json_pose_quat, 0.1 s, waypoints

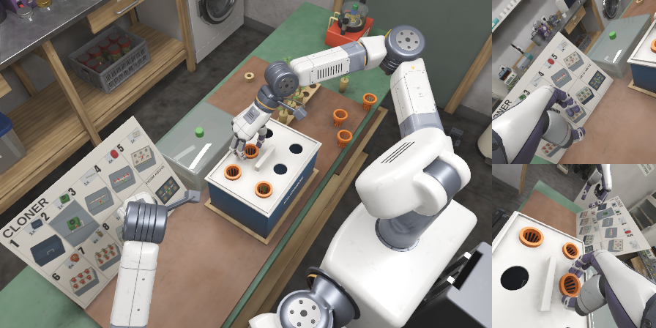R 480 -47 181, 0 0 -100, 18 98 0, 41, tips 15 18 124, 24 74 125, 7 74 125, -10 43 56, -22 42 50. L 469 289 218, -2 1 -100, -97 24 3, 28, tips 15 -25 125, 23 -69 125, 7 -68 125, -10 -40 66, -21 -39 59. Base. Camera 37 406 1022, 41 -40 -82, -71 -71 -1
{"right": {"position": [0.480, -0.047, 0.181], "rotation": [0.000, -0.088, -0.996, 0.000], "gripper": 0.041, "thumb": [0.015, 0.018, 0.124], "index": [0.024, 0.074, 0.125], "middle": [0.007, 0.074, 0.125], "ring": [-0.010, 0.043, 0.056], "little": [-0.022, 0.042, 0.050]}, "left": {"position": [0.469, 0.289, 0.218], "rotation": [0.007, 0.618, -0.786, -0.011], "gripper": 0.028, "thumb": [0.015, -0.025, 0.125], "index": [0.023, -0.069, 0.125], "middle": [0.007, -0.068, 0.125], "ring": [-0.010, -0.040, 0.066], "little": [-0.021, -0.039, 0.059]}, "base": [0.000, 0.000, 0.000]}

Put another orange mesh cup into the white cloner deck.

{"right": {"position": [0.480, -0.047, 0.182], "rotation": [0.001, -0.089, -0.996, 0.003], "gripper": 0.044, "thumb": [0.015, 0.016, 0.124], "index": [0.024, 0.076, 0.125], "middle": [0.007, 0.076, 0.125], "ring": [-0.010, 0.042, 0.056], "little": [-0.021, 0.042, 0.050]}, "left": {"position": [0.469, 0.289, 0.217], "index": [0.023, -0.068, 0.125], "middle": [0.007, -0.069, 0.125], "little": [-0.021, -0.039, 0.060]}, "base": [0.000, 0.001, 0.000]}
